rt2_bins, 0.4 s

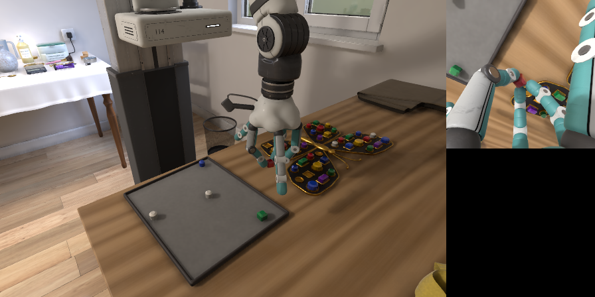R 597 -19 62, 0 0 -100, 30 95 0, 16, tips 0 -16 147, 107 -35 135, 9 13 146, -10 12 147, -110 -36 132. Camera 931 -385 385, -70 50 -52, 59 81 -2

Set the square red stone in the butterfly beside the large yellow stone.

0 155 184 117 127 128 176 235 128 128 128 128 128 128 128 128 128 128 129 129 128 128 128
